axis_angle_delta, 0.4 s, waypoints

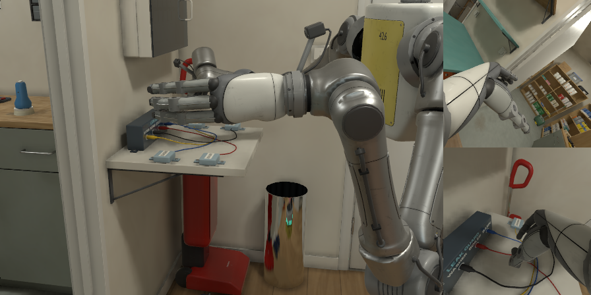R 550 -653 122, 36 -12 -93, -31 -95 1, 12, tips 16 31 122, 18 71 124, 7 47 80, -11 43 71. L 546 323 365, 70 -70 -9, -71 -71 2, 104, tips 9 10 133, 25 -112 135, 6 -113 135, -11 -113 131. Base. Camera 542 1024 489, -6 -95 -30, -100 7 -1

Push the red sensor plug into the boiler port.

right position: -4.4 1.1 2.3; rotation: 0.44 0.89 -0.08 0.6; gripper: 1.2; thumb: 0.0 0.0 0.0; index: 0.0 0.0 0.0; middle: 0.0 0.0 0.0; ring: 0.0 0.0 0.0
left position: 0.0 0.0 0.0
base: 0.0 0.0 0.0
